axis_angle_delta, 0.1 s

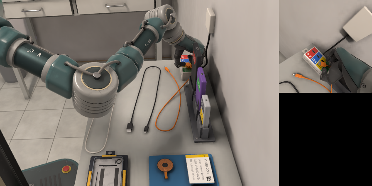R 648 -165 41, 0 2 -100, 100 -9 0, 14, tips 17 27 106, 17 67 108, 6 44 74, -10 40 66, -22 39 60. Base. Camera 253 -896 597, 22 75 -63, 94 -33 -6

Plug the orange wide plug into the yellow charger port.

position: 0.0 0.0 -0.5; gripper: 1.4; thumb: 0.0 -0.1 -0.1; index: 0.0 0.0 0.0; middle: -0.1 0.0 0.0; ring: 0.0 0.0 0.0; little: 0.0 0.0 -0.1
base: 0.0 0.0 0.0
